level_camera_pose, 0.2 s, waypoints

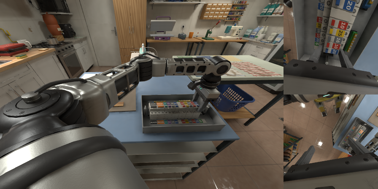R 206 -21 43, 0 100 0, -67 0 74, 110. L 288 350 347, 0 100 0, -4 0 100, 54. Base. Head 48 39. Camera 422, 0 63 78, 100 0 0
R551495261500600500433500574110 L572588337500600500496500600054 B500500500 E500500

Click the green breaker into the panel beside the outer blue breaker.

L572584337500600500496500600054
